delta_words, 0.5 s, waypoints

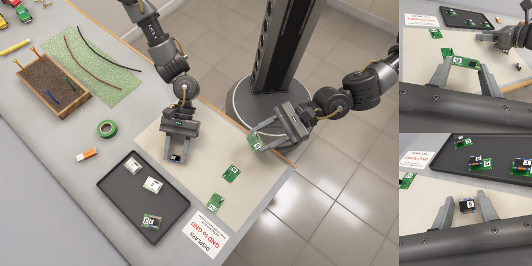R -105 716 280, -20 53 -82, -97 0 24, 42. L 138 653 304, -87 38 -32, -38 -8 92, 49. Camera 1556, -4 89 45, 100 4 0

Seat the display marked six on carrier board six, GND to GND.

R down 2 tipaway 0 close 40 L right 0 tipaway 0 close 10
